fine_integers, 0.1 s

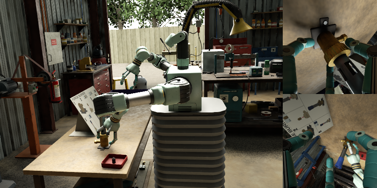R 416 -251 327, 51 18 -84, -63 75 -22, 80, tips 0 -48 147, 41 24 146, -42 24 146. L 483 57 66, 49 -29 -82, 79 55 27, 73, tips 0 45 147, 38 -23 147, -39 -22 146. Base. Camera 22 1475 653, 16 -96 -22, -99 -15 -5
41569,-25066,32660,-9514,23861,-360,7997,0,-4795,14658,4144,2404,14647,-4160,2416,14626,48322,5676,6592,12611,22037,-126,7313,0,4451,14697,3829,-2252,14699,-3885,-2223,14623,0,0,0

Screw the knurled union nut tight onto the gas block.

41576,-25209,32537,-9508,23863,-344,8032,0,-4797,14653,4142,2357,14659,-4184,2441,14629,48275,5162,6665,9455,23574,1083,7269,0,4514,14700,3815,-2251,14706,-3882,-2214,14618,9,-8,-1
